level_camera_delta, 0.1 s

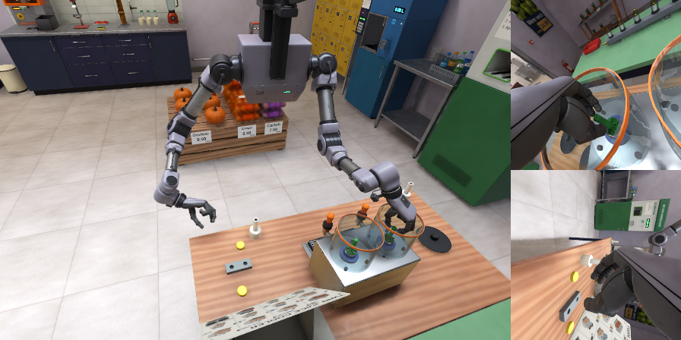R -186 904 715, 49 64 -59, 77 0 64, 36, tips 15 21 125, 23 72 125, 5 72 126, -11 40 66, -27 38 59. L 535 750 585, 3 100 0, -76 2 65, 24, tips 15 -27 124, 22 -66 125, 5 -66 125, -11 -40 61, -28 -39 54. Base. Camera 1038, 2 64 77, 100 -3 0

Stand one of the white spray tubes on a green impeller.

R500500500500500500499t500500500i500500501r500500500l500500500 L500488500500500500503t500503500i500497500m500497500r500500504l500501504 B500500500
